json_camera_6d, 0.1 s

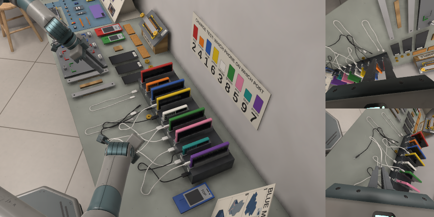R -110 158 1156, 7 9 99, 63 -77 2, 11. L -282 -185 1371, 53 50 69, -15 -74 65, 26. Base. Camera 1122, 0 -66 -75
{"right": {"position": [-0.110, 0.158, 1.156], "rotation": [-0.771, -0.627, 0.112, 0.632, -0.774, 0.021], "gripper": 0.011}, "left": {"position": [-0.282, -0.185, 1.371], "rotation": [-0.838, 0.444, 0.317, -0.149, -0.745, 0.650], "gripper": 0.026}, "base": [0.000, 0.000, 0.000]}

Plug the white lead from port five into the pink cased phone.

{"right": {"position": [-0.080, 0.148, 1.163], "rotation": [-0.872, -0.487, 0.047, 0.457, -0.845, -0.279], "gripper": 0.000}, "left": {"position": [-0.282, -0.185, 1.371], "rotation": [-0.838, 0.445, 0.317, -0.149, -0.745, 0.651], "gripper": 0.026}, "base": [0.000, 0.000, 0.000]}
